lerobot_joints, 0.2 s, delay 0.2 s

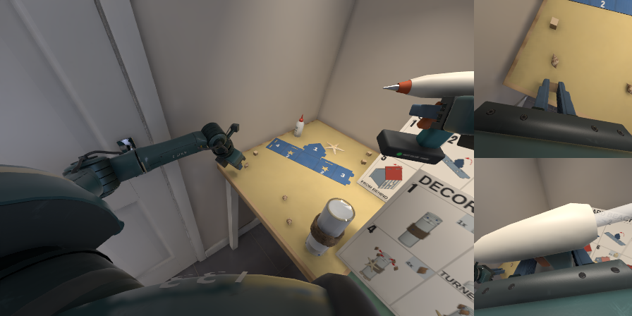R joints 61 43 -40 126 38 -80 -136, 538 -154 392, 88 24 -42, 26 -96 0, 54. L joints 42 46 -51 90 -128 64 17, 560 259 51, 42 -16 -89, -31 -95 2, 15. Torso joints 474. Base. Camera 104 36 567, 65 32 -69, 44 -90 0
{"right_j1.pos": 60.9, "right_j2.pos": 43.5, "right_j3.pos": -40.3, "right_j4.pos": 125.6, "right_j5.pos": 37.5, "right_j6.pos": -80.4, "right_j7.pos": -135.6, "right_grip.pos": 49, "left_j1.pos": 41.8, "left_j2.pos": 45.8, "left_j3.pos": -51.4, "left_j4.pos": 89.9, "left_j5.pos": -127.7, "left_j6.pos": 63.8, "left_j7.pos": 16.9, "left_grip.pos": 14, "t1.pos": 473.9, "forward.pos": 0.0, "left.pos": 0.0, "turn_left.pos": 0.0}

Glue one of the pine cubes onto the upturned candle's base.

{"right_j1.pos": 60.9, "right_j2.pos": 43.4, "right_j3.pos": -40.3, "right_j4.pos": 125.6, "right_j5.pos": 37.6, "right_j6.pos": -80.5, "right_j7.pos": -135.5, "right_grip.pos": 46, "left_j1.pos": 41.1, "left_j2.pos": 51.5, "left_j3.pos": -45.1, "left_j4.pos": 100.1, "left_j5.pos": -111.8, "left_j6.pos": 57.0, "left_j7.pos": 3.8, "left_grip.pos": 11, "t1.pos": 474.0, "forward.pos": 0.1, "left.pos": 0.0, "turn_left.pos": 0.0}
